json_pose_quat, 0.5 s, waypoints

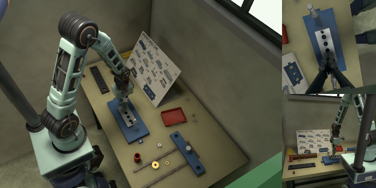R 345 119 90, 0 0 -100, -100 0 0, 0. Base. Camera 91 -506 1099, 30 52 -80, 88 -48 2
{"arm": {"position": [0.345, 0.119, 0.090], "rotation": [0.001, -0.706, 0.708, -0.001], "gripper": 0.000}, "base": [0.000, 0.000, 0.000]}

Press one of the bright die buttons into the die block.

{"arm": {"position": [0.343, 0.118, 0.067]}}
